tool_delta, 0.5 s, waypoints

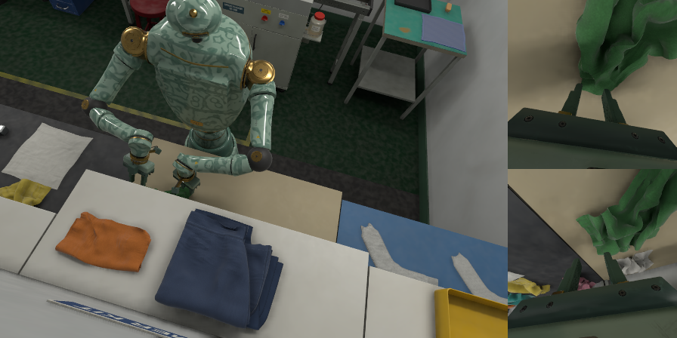R -367 1087 471, -21 88 -42, 89 -1 -46, 43. L -175 1169 486, -5 100 -8, -81 0 59, 37. Base. Camera 1198, 9 89 46, 99 -10 0

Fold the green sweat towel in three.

R459616541492497486500 L498495492498513509505
